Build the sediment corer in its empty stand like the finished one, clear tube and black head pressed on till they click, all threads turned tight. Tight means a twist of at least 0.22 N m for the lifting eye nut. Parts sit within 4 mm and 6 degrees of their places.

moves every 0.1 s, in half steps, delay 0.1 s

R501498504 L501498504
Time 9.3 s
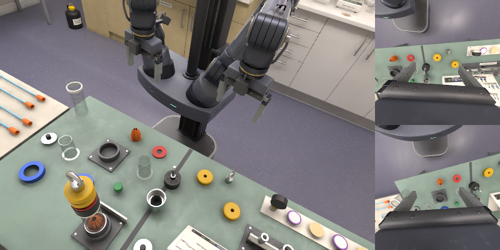C548 R480615414500600500578500438110e466556491 L551609373500600500578500438110e582556445

R501494504 L499494504
R498484502e500486500 L498484502e500486500
R498470502e500468500 L498468502e500468500
R498456502e500456500 L501454504e500456500
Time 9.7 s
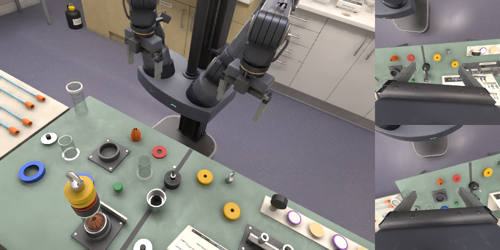C548 R480613413500600500578500438110e466555491 L551607373500600500578500438110e582555445

R501446504e500454500 L501444504e500454500
R501446504e500456500 L501446504e500456500
R500448502e500456500 L498448502e500456498
R499454504e500458500 L499454504e500458500
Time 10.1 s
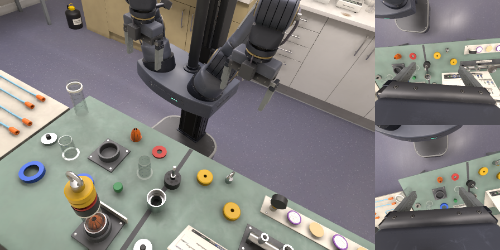C548 R480603414500600500578500438110e466546491 L551597373500600500578500438110e582546444

R499456504e500456500 L500456502e500458500
R501458504e500458500 L501458504e500458500
R500458502e500458500 L501458504e500458500
R500456502e500456500 L499456504e500456500
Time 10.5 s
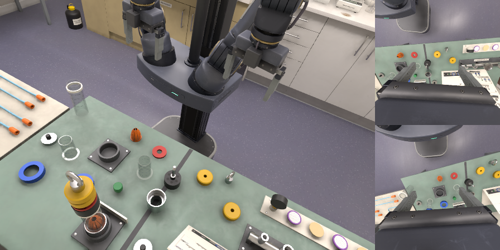C548 R480594414500600500578500438110e466537491 L551588373500600500578500438110e582538444

R499458504e500456500 L498456502e500456500
R501462504e500458500 L499460504e500458500
R501468504e498458500 L501468504e500458502
R501480504e498472500 L501480504e500470502
